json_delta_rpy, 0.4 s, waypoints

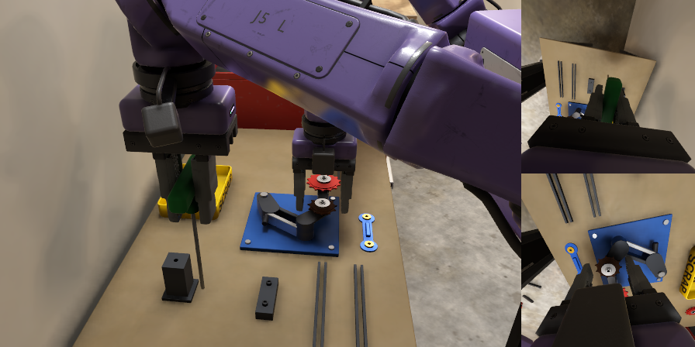R 368 -47 64, -1 0 -100, 98 -18 -1, 62. L 543 192 232, 0 0 -100, 98 -18 0, 21. Base. Camera 479 593 506, -2 -86 -51, -100 4 -3

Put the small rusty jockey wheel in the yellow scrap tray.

{"right": {"position": {"x": -0.1, "y": -0.2, "z": -1.4}, "rotation": {"roll": 0.0, "pitch": -0.1, "yaw": 0.0}, "grip": 0.23}, "left": {"position": {"x": -0.2, "y": -0.2, "z": 0.5}, "grip": 0.00}, "base": {"forward": -0.2, "left": 0.0, "turn_left": 0.0}}
